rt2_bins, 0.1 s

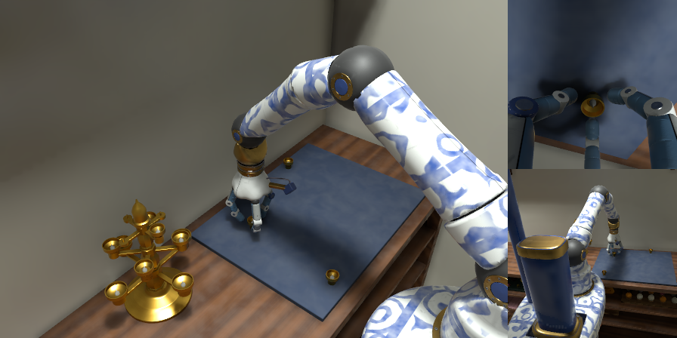R 604 -90 39, 1 0 -100, 14 99 0, 42, tips 0 -29 147, 25 15 147, -25 14 147. Base. Camera 58 525 802, 53 -60 -60, -77 -64 -3

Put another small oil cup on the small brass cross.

0 128 128 128 128 128 128 194 128 130 128 126 127 128 130 127 128 128 128 128
